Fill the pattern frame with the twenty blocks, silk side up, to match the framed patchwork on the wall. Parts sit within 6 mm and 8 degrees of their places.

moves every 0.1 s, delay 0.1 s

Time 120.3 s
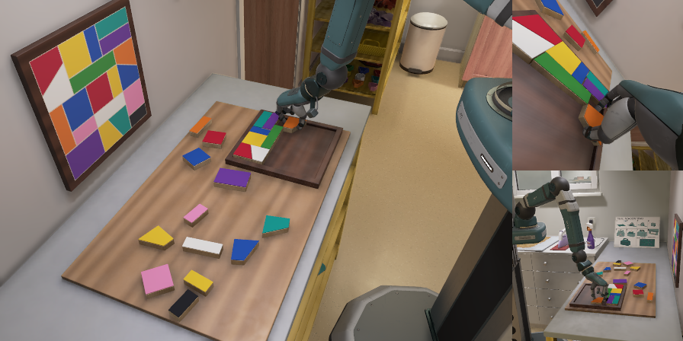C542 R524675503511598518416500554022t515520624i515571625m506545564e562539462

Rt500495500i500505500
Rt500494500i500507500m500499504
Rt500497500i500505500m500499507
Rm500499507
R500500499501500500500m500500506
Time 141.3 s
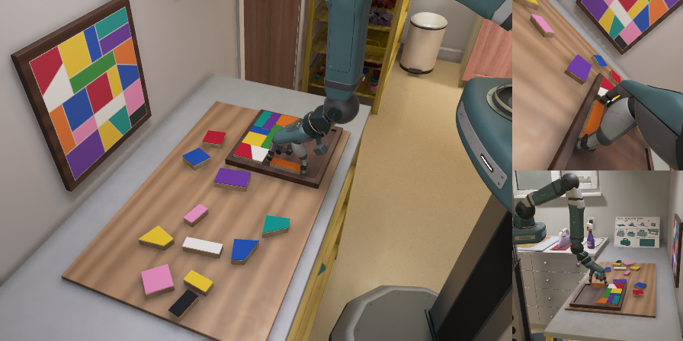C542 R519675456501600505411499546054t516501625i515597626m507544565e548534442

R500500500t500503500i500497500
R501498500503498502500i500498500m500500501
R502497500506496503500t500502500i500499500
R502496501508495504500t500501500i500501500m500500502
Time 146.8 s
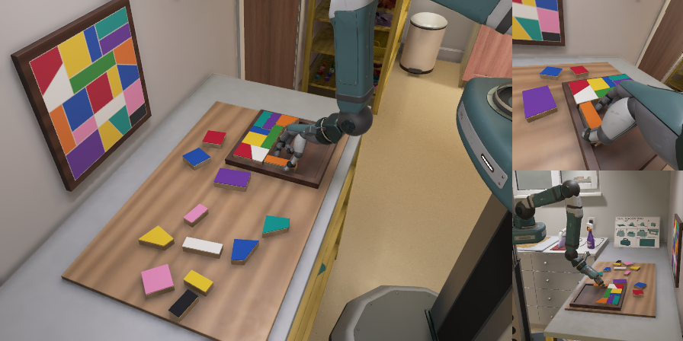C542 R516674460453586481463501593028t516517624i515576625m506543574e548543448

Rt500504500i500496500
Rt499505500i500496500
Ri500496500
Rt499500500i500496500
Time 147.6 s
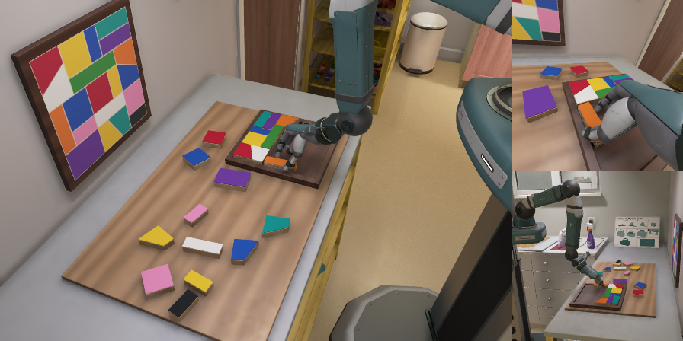C542 R516675460453586481463501593023t516519625i515570625m506543574e548543448

Rm500500497
Rt498507499i501494499m500500497
Rt498507499m500500497
Rm500500497
hold
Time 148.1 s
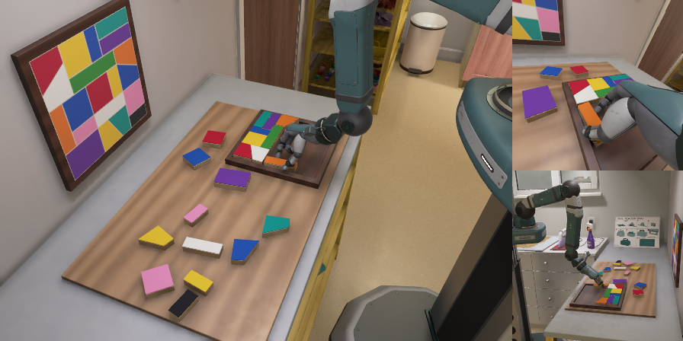C542 R516675460453586481464501593020t517521624i515569625m506543569e548543448

R500498500m500500497
R500492500
R504486506501501500500
R510483515501504500500t499504500m500501498
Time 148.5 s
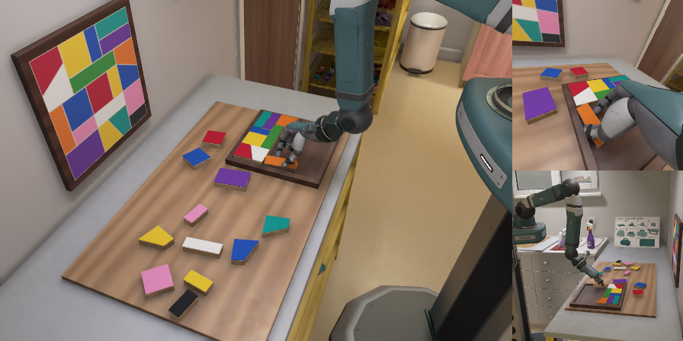C542 R516672460453586481464500593013t516526624i516565624m507543566e548541448

R513490521500506500500t500503500i500497500m500501499
R512505521500506500500t500501501i499500501m500500509
R507509513t500502500
Rt500503501i500499501
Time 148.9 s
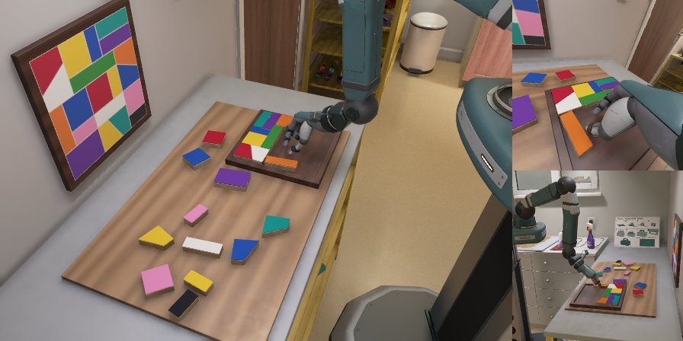C542 R521671468452586485471500596010t515528624i515563625m507543569e553538452

Rt499504500i500496500
R500500500t500504500
R500500500t500505500i501495500
Ri500496500
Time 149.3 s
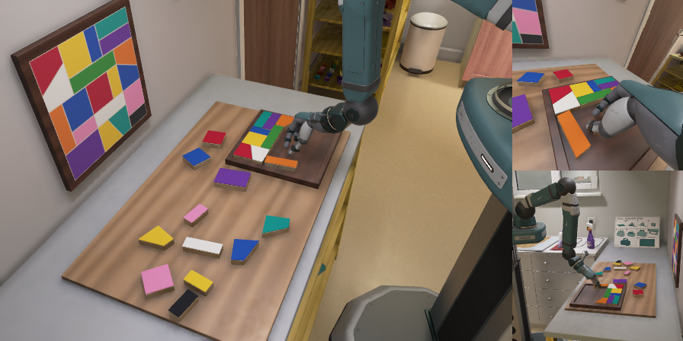C542 R521671469452586486471500596004t515532624i516560625m507544574e553539453

Rt500504500i501496500
Rt500505500i501495500
hold
Rt500504500i500496500
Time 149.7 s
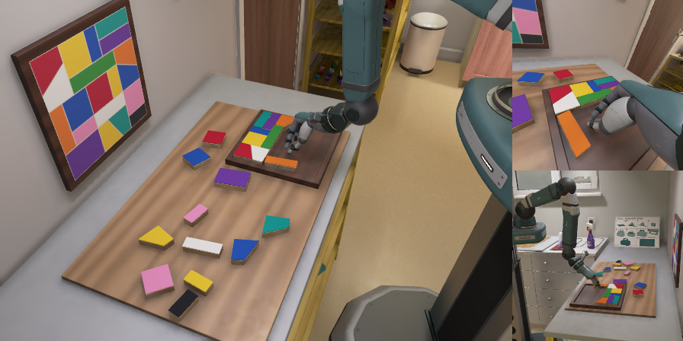C542 R521671469452586486471500596000t515537624i517555626m507544574e553539453

Rt499497500i499501500
R499498500501498499500t499489500i498511500
R499496499502496497500
R498496498505491494500
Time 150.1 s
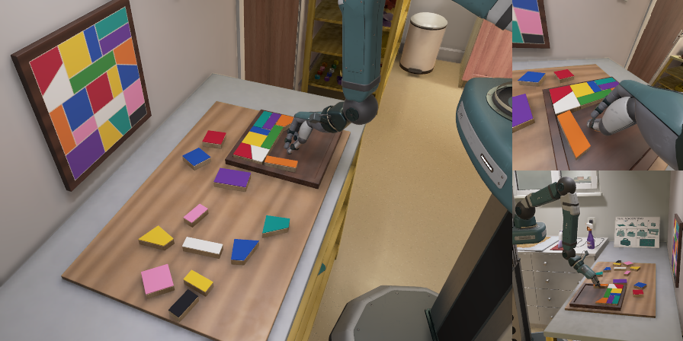C542 R521671469453587486469499595002t515534625i516558626m507544575e553539453

R496496498508487490500t501498500i500503500
R495496497510482487500t501488500i500513500
R494496496511479485500t501485500i500515500
R494498495512477485500
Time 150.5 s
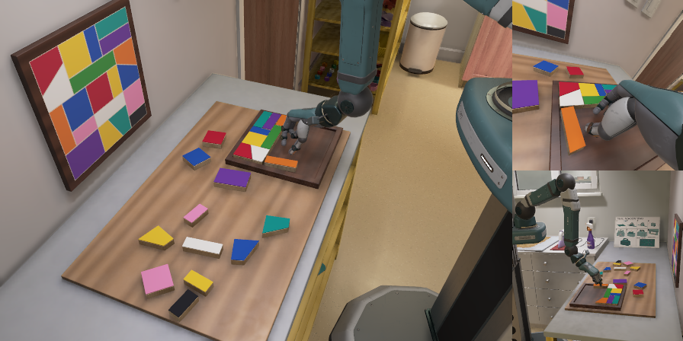C542 R520669468471595489448494585017t515525625i515569626m507544575e554535451

R494499495512476485500t500493500
R494500496512476486500
R494501495511477487500i500501500
R496503495509480489500
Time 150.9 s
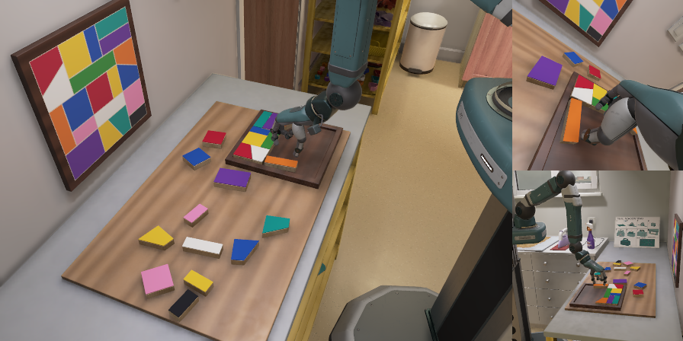C542 R519669466494600502421494560032t515514625i515579626m507544575e553531447

R496502496508484491500
R497502497505488494500
R498502498503493496500
R500506499502497498500
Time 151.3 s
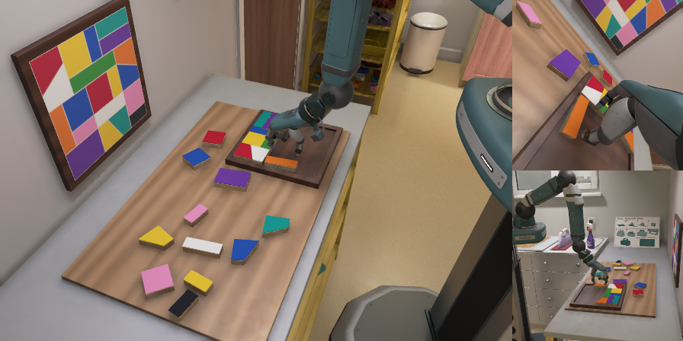C542 R518670465505599512409500541032t515514625i515579626m507544575e552530445

R500510500
R500511500500500500500
R499510500
R500507498
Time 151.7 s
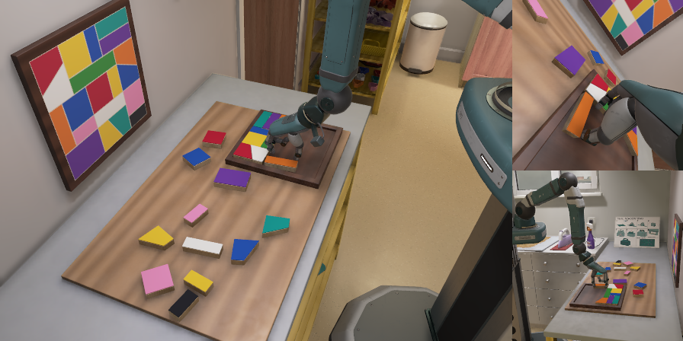C542 R518674465506599513408500539032t515514625i515579626m507544575e551533445

R499502497
R499500497500499500500
R499500497
R499500497500499500500
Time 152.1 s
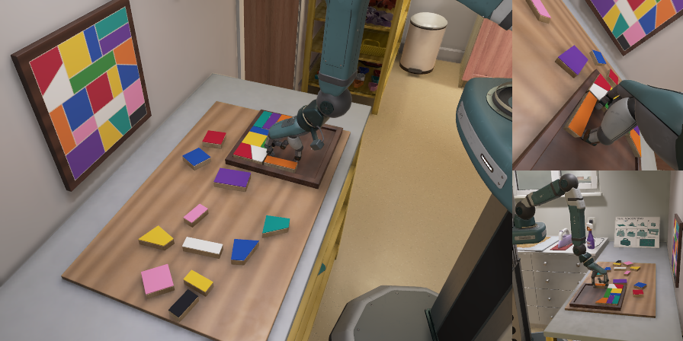C542 R517675464506599513408500539032t515514625i515579626m507544575e550535445

R498500497
hold
R500500499
hold
hold
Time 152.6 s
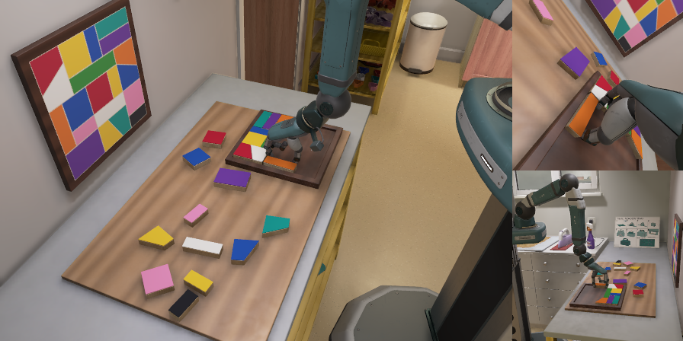C542 R517675463505599513407500538032t515514625i515579626m507544575e549535445

R501498501
R501496503
R501492502
R502488499t500506500i500494500
R511486490t500512500i500488500
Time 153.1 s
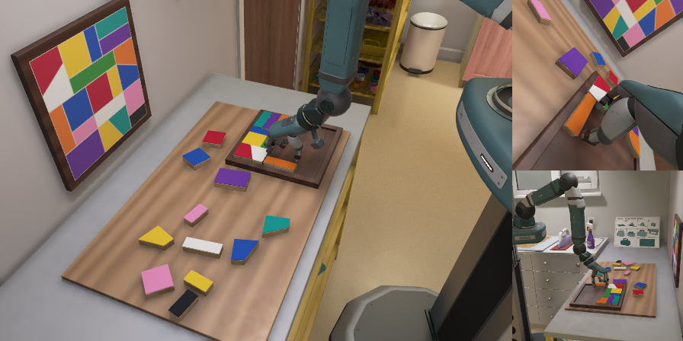C542 R517673464505599513408500538032t515514625i515579626m507544575e550533444

R521487481499500501500t500512500i500488500
R526493476t500512500i501487500
R525500476499500500500t500509500i500494500
R519504482499500500500t500504500i500494500
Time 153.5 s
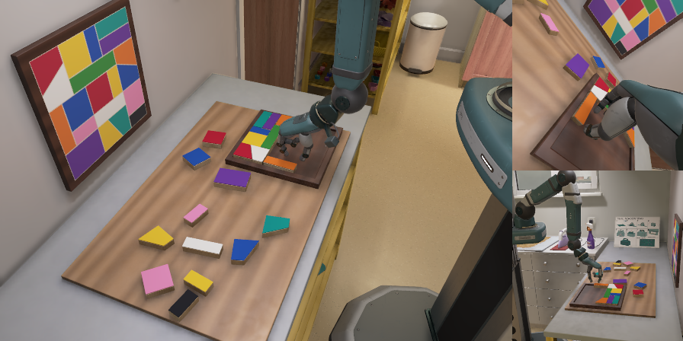C542 R525669457505599512408499538014t515526625i515567626m507544575e552528442

R512505489i500498500
R505503495t500504499i501493499m500500499
Rt500502500i500499500m499500500
hold
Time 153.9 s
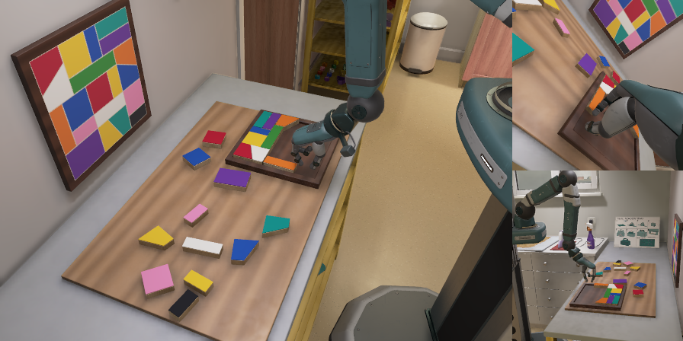C542 R531670452504599511408500538006t515531625i516561626m507544574e551530442

R500500500
hold
R500501500
R500505500
R500510500
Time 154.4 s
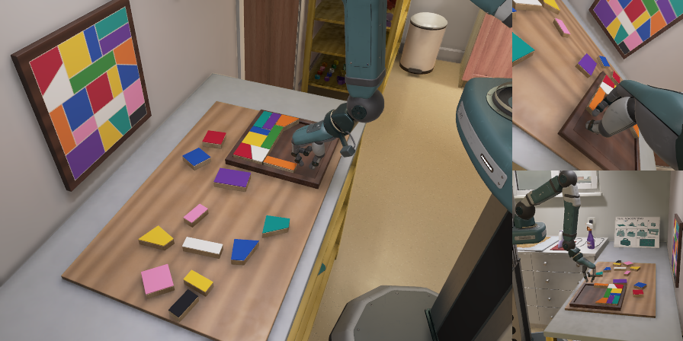C542 R531670452504599511408500538004t515533625i516560626m506544575e550530442

R500512500
R500510500
R499506500
R497502501500500500500
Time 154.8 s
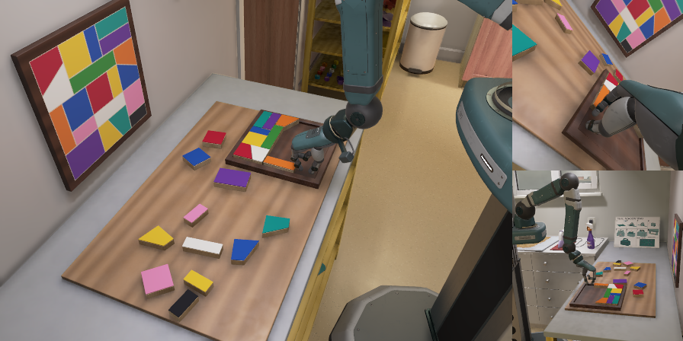C542 R531675452505599511408500538004t515533625i516560626m506544575e549534443

R496500501
R497500501
R497500501
R497500502
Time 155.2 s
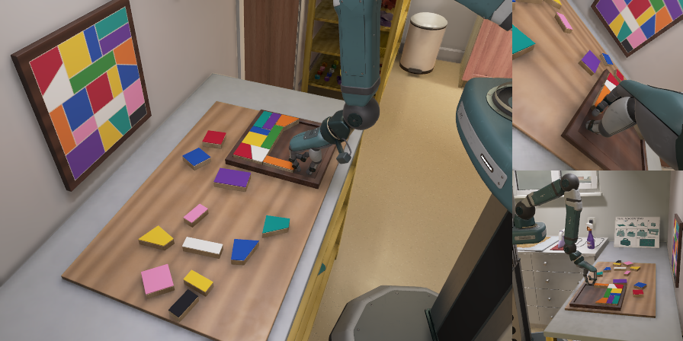C542 R529675452504599511407500538004t515533625i516560626m506544575e548535443

hold
hold
R499499500i500501500
hold
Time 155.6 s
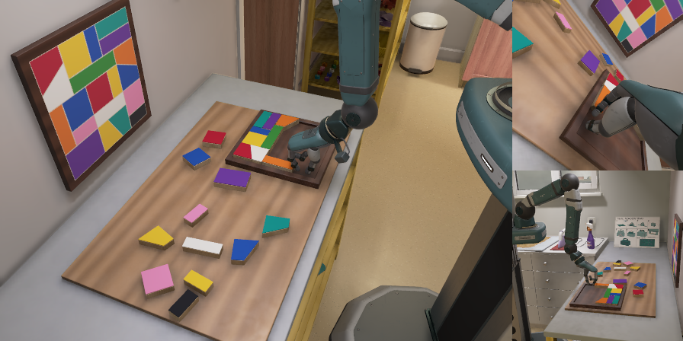C542 R529675452504599511407500538004t515533625i516560626m506544575e548535443

hold
R502499499i499502500
R503496499
R502487499
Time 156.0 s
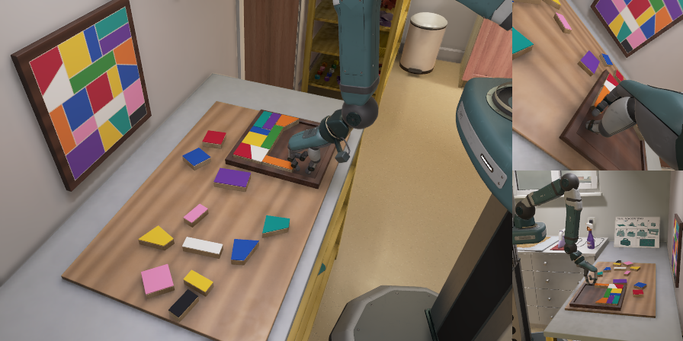C542 R529675452504599511407500538004t515532625i516560625m506544575e548534443

R499479500t500495500i500506500
R487481503498502501500t500483500i500517500
R472489507496505503500t500476500i500524500
R457494511494508505500
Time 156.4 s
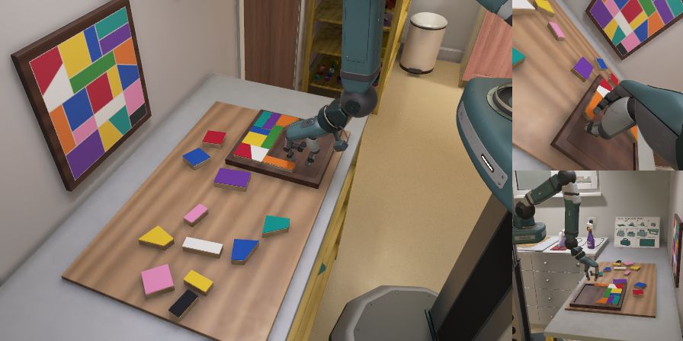C542 R525667453503600509408499540018t515524625i516570626m506544575e551527441

R448496514492510506500m501500500
R443497515491510506500
R441499515491511507500
R440502515491511507500
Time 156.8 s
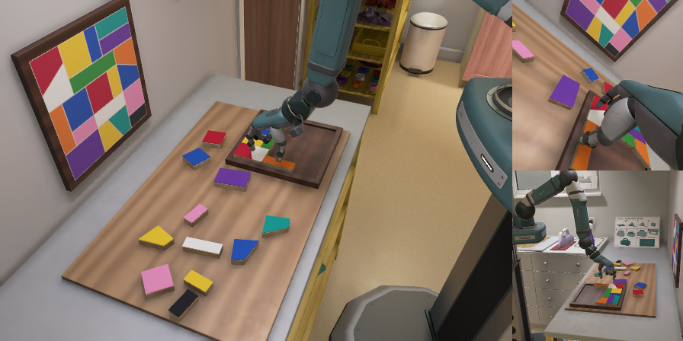C542 R502666458495600497415498553041t515508625i515585625m506544575e549528438

R441505515491511507500
R443507515491511507500
R446509514492511507500
R454510512493509506500
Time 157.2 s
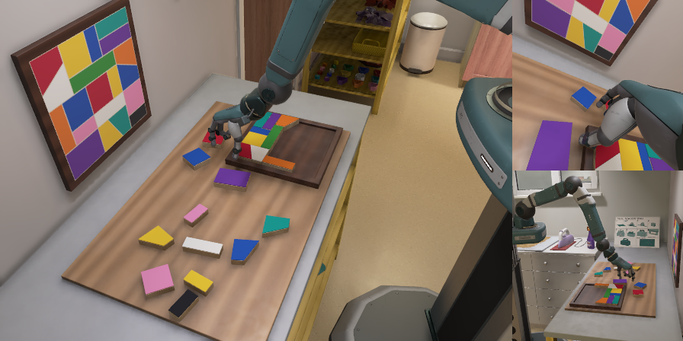C542 R476668464484598485426499567041t515508625i515585625m507544575e544538438

R463510510494508505500
R475509507496505504500
R486507504498503503500
R494504502
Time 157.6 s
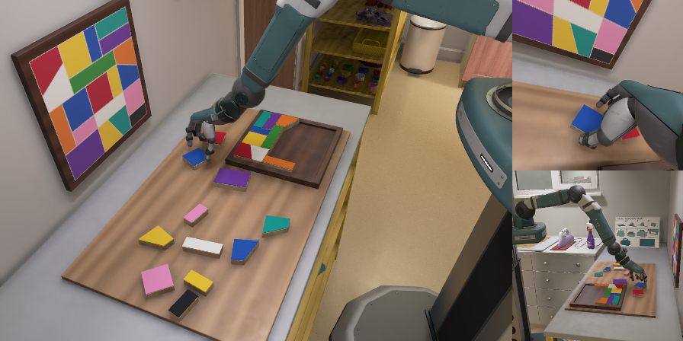C542 R461672467477595479433500574041t515508625i515585625m507544575e540550438

hold
hold
R501500500
hold
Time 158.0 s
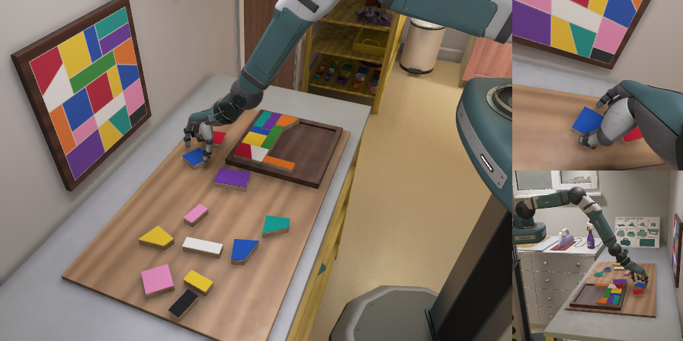C542 R460673468476595479434500575041t515508625i515585625m507544575e539552438

R500504500
R500509500
R500511500
R501510500
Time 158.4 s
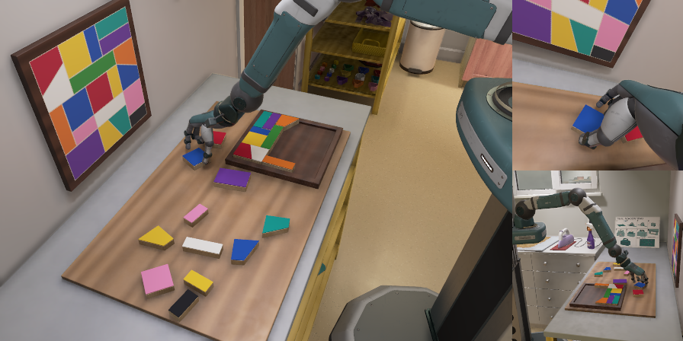C542 R460675468476595479434500575041t515508625i515585625m507544575e539553438

R501506500
hold
hold
Rt500504500i500495500
hold
